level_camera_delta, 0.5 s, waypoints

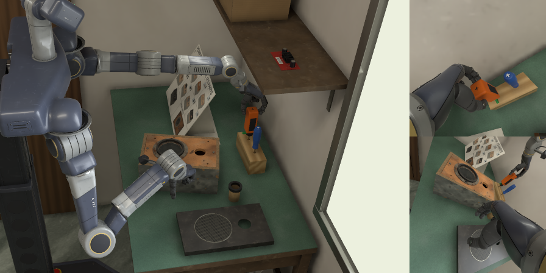R -20 1232 1263, 0 100 0, 31 0 95, 60, tips 15 9 124, 24 84 126, 6 85 126, -10 41 66, -21 40 59. L 262 1200 1685, 0 100 0, -97 0 -23, 51, tips 15 -13 124, 24 -79 125, 6 -80 125, -10 -40 66, -21 -39 60. Base. Camera 1415, 4 62 78, 100 -6 0

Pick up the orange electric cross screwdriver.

R500500500500500500501t500500500i500501500m500500500r500500500l500500500 L500527500500500500484t500493500i500509500m500510500l500500500 B500500500
